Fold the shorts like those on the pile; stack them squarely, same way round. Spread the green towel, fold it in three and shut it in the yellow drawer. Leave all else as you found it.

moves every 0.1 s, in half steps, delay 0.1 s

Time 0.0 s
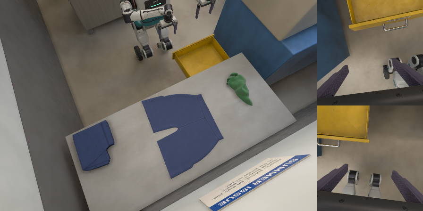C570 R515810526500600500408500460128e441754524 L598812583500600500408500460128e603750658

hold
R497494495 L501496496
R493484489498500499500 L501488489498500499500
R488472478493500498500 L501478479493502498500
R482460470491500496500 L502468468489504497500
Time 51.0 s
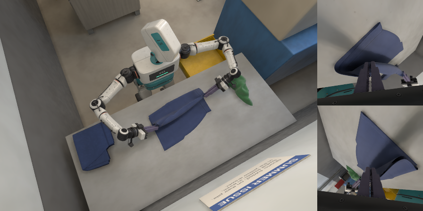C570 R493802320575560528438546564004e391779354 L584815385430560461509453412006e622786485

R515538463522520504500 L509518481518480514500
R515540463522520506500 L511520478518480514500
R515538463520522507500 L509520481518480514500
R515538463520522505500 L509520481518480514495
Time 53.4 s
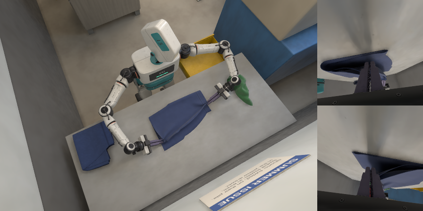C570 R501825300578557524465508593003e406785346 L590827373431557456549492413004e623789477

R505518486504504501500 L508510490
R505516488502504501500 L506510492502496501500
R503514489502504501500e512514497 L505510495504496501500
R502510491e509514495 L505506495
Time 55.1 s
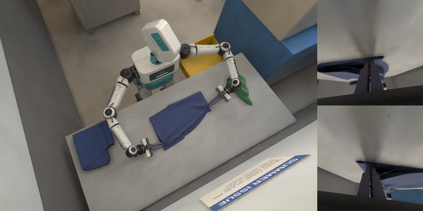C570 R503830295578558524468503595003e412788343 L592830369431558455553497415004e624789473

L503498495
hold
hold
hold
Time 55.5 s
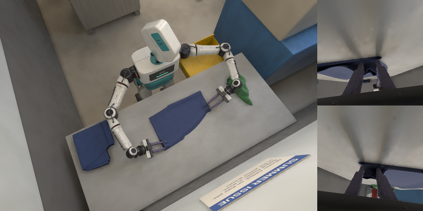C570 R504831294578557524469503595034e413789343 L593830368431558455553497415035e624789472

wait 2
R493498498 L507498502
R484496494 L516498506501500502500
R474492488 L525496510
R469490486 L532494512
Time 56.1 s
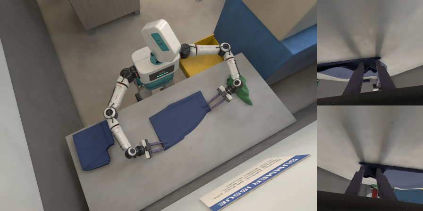C570 R501830293578558524469503595034e412789343 L595830369431557456553497415035e624789472

R463488485e498508501 L537488515
R461484486501500502500e498502501 L538484519501500498500
R464474495501500504500 L530472521
R470462504500500506500 L522462521503500495500
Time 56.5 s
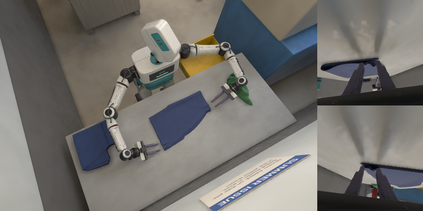C570 R493827290578558524469503595034e412789343 L603827373432558456553497415035e624789473

R471456508498500507500 L516458523504500493500
R472458510498500507500 L514458523505500495500
R475462509498500507500 L514462521505500495500
R479466506 L513468517503500495500
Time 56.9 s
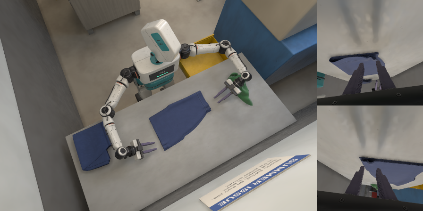C570 R488819291575562523469503595034e407784345 L606819377434561457553498415035e624786476

R485476504499498502500 L510474514
R488484503499498502500 L507484511501500498500
L503492505
R498496501
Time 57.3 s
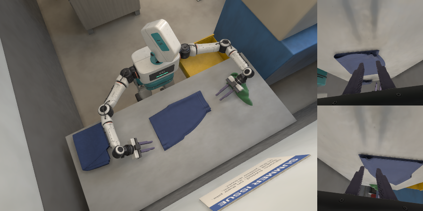C570 R484813292573564522468503595034e406781346 L609813380436564458553497415035e623785477

R500500500
hold
R502500501500500500503 L499500498
R502500508499498502500 L495498495499504498500
R502498514495494503506 L489498490498508494505
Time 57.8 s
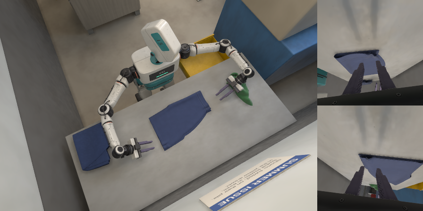C570 R484813292573564523468503595034e406781346 L609813380436564458553497415035e624784477

R504498522489488505500 L483496484497512490500
R506496531487484506506 L478496479496516486510
R507494540483482507500 L472494474496518485500
R506494544482480509504 L469494471495520483505
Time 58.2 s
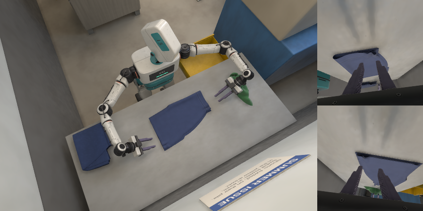C570 R485812297569568524461508592046e404780347 L605812377437568462545493411045e624784472

R508494545482478509500 L469494469495522481500e498480453
R508494545482478509505e488482509 L469494469495522481505
R506494544482478509500 L469492469495522481500
R508492544482478509505 L469494469495522481505
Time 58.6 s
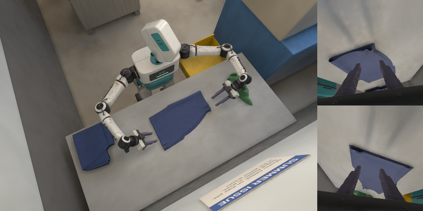C570 R486811307561576523446518582055e400778349 L599811370441575470528484405055e623780462

R509494543482478509500 L470494467495522481500
R508494545482478509505 L468494467495522483505
R506494544482478509500 L469492469495522483500
R507494542481478507505 L471492468493522481505
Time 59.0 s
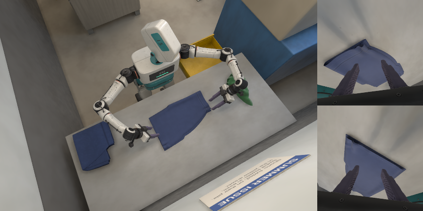C570 R488809317552583521432525569065e399775350 L592809363448582477509478403065e621777450

R508494544481478507500 L471494468493522481500
R508492544482478509505 L470494467495522481504
R508492544482478509500 L470492467495522481500
R509492543482478509505 L470494467495522481505
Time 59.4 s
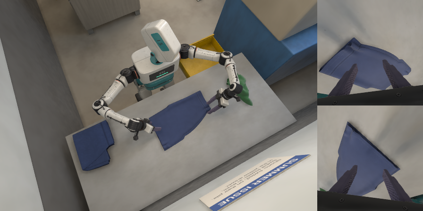C570 R490808326543589516420529553075e399773350 L585808356456588481489474404074e617773440

R509494543480478510500 L471494468495522483500
R509494543482478509504 L470492467495522483505e470474458
R507492542482478509500 L470492467493522481500
R509492541482478509500 L470494467493522481500
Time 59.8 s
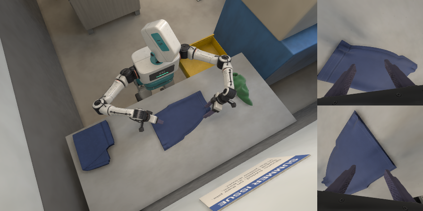C570 R492807336535593509411530534084e401769350 L579806349466593485469474408084e611768429

R521498538482478509500 L468500467495522481500
R530506533482478509500 L465506468495522481500
R535512532482478509500e539474490 L463510469495522481500
R539512531481478507500 L463512469493522481500
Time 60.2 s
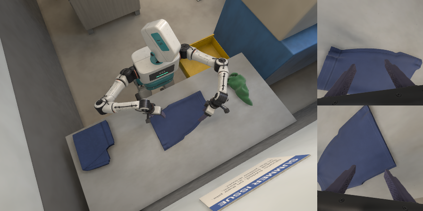C570 R496806344527596500405527515084e406765348 L572806342477596486450476416084e604765421

R541512528481478507500 L463514469493522481500
R543512528482478509500 L460514467495522483500
R543512530482478509500 L460512467495522483500
R541514530481478507500 L461512469493522481500
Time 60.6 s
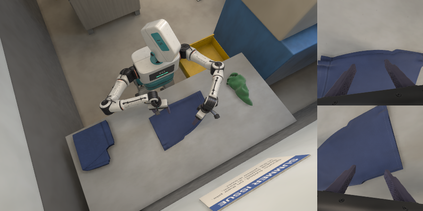C570 R503809349523597491403522497084e417760346 L564809336487598486436481426084e596763413

R541512528481478507500 L463512469493522481500
R543512528479478508500 L462512467495522481500e453490473
R543512530480478510500 L462512467495522481500e452490476
R541510530482478509500 L460512467493522483500e454494477
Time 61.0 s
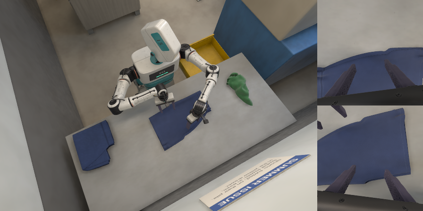C570 R514812357518596479404513476084e431755345 L555812328500599483421489440084e586762406

R538508525483480507500 L465510470494520485500
R533508522487484506500 L470508473494516485500
R526506518488488503500 L476506481497512488500
R518504512492492502500e523486510 L484504488498508492500
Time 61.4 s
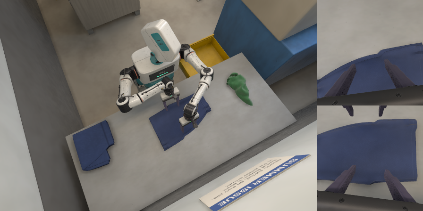C570 R522814362516594469408503461084e445751347 L547814321509597478412498453084e576761401

R508502506496494501500 L492502494
L497500497498502499500
hold
hold
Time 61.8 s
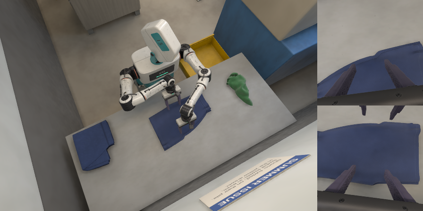C570 R524814364516593466410500457084e449749349 L545815320512597477410501457084e573761400

R500506500 L500506500
R500512500 L501512502
R500520500 L499522502501500502500
R501526502 L499526504
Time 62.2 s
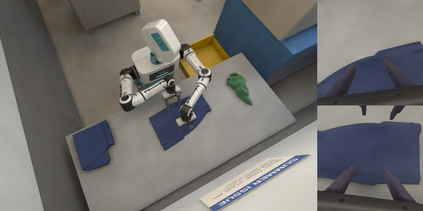C570 R524816364516593466410500457084e449750349 L545816320512596477410501457084e574762400

R500532500 L499532504
R500536500 L499536504
R498536501 L497538505
R498536501 L498536507
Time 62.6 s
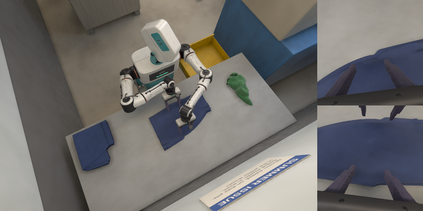C570 R524822364516593466410500457084e450753347 L545822321511597477410500457084e577765400

R500534500 L498532507
R501528502502500499500 L499530504
R499520502 L501522502
R500514500 L501514502
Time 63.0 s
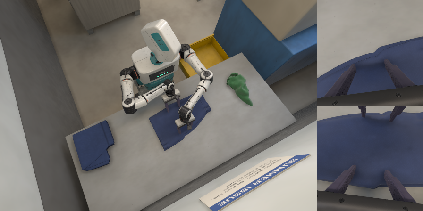C570 R524829364516593466410500457084e451757346 L544830322511597477410500457084e579769400

R500508500 L498508501
R500502500
hold
hold
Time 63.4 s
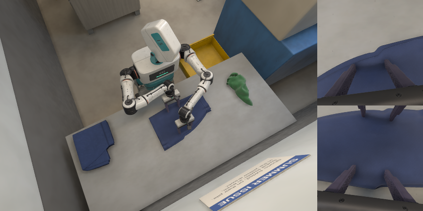C570 R524832365516593467410501457084e451758345 L544832322511597477410500457084e579770400

R500500500 L500500500
R500502500 L500504500
R500504500 L500508500
L500508500
L500506500
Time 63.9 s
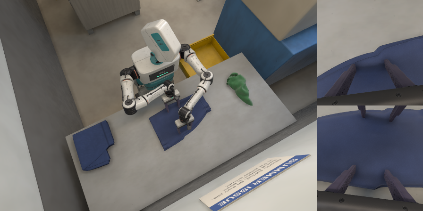C570 R524832364516593467410501457084e451758345 L544833322511597477410500457084e579770400

R500502500 L500506500
L502508499
R500504500
L500506500
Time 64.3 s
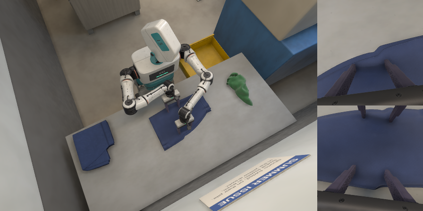C570 R524832365516593467410501457084e451758345 L544834322511597477410500457084e579771400

hold
R500502500
R500504500
R499504498
hold
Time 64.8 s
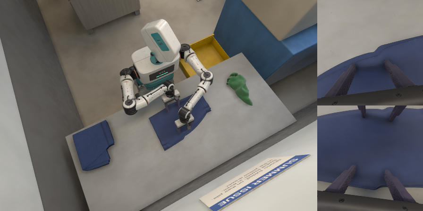C570 R524833365516593467410501457083e451758345 L544834322511597477410500457084e579771400

R500504500
hold
hold
R500504500
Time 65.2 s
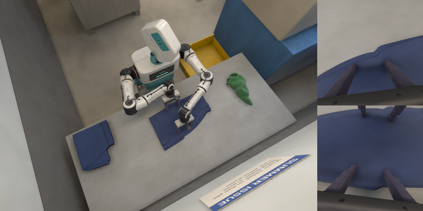C570 R524833365516593467410501457083e452759345 L544834322511597477410500457084e579771400

hold
hold
R499504498
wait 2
R500504500501500502490 L500506500501500502490
hold
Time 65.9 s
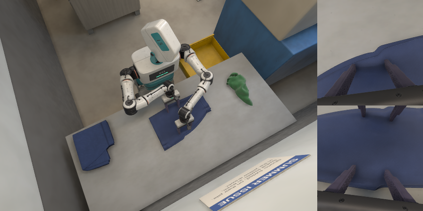C570 R524834365516593466410500457083e452759345 L544834322511597476410500457084e579771400

hold
L500508500
hold
R499506498
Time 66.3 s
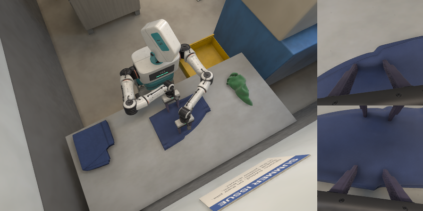C570 R524834365516593466410500457074e452759345 L544834322511597476410499457074e579771400

R499506498500500500490 L500506500500500500490
R500504500500500500490 L500506500500500500490
R500506500500500500497 L502508499502500499497
hold
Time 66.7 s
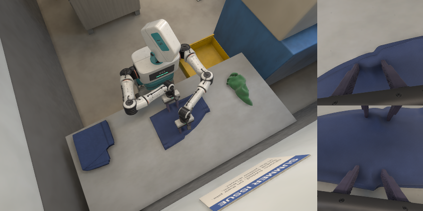C570 R524834365516593466410500457064e452759345 L544834322511597476410500457062e579771400

R500504500
hold
R500506500
hold
R500504500502500499490 L500506500500500500490
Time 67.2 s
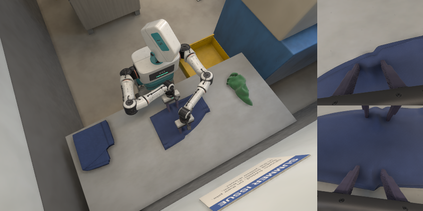C570 R524834364516593466410500457062e452759345 L544834322511597477410500457062e579771399

R500506500502500499490 L500506500500500500490
R500506500501500502497 L500508500500500500490
L502508499500500500490
L502506499500500500497
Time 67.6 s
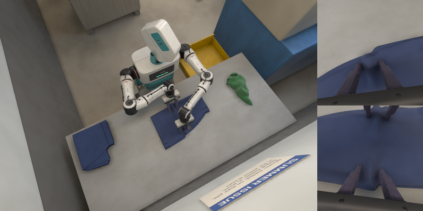C570 R524834365516593466410500457052e452759345 L544834322511597476410500457053e579771400

R500504500502500499500
R500506500 L500508500
hold
R500506500500500500490 L502508499502500501490
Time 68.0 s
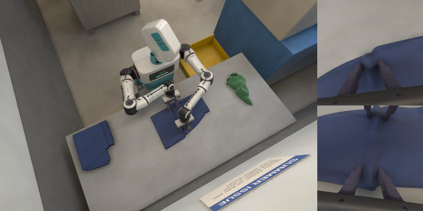C570 R524834365516593466410500457049e452759345 L544834322511596476410500457050e579771400

R500506500500500500490 L502508499502500501490
R500506500500500500497 L500508500500500500497
hold
R500506500502500501490 L500510500500500500490
